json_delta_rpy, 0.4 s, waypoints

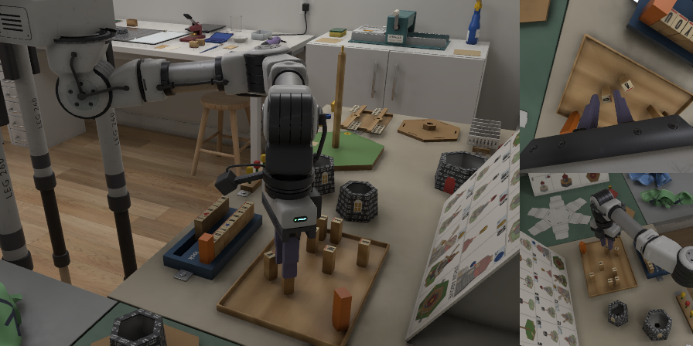R 745 -151 59, 0 0 -100, -66 75 0, 26. Camera 987 -705 495, -41 80 -43, 89 46 0

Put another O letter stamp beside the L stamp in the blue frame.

{"arm": {"position": {"x": 0.2, "y": 0.1, "z": -13.9}, "grip": 0.00}}
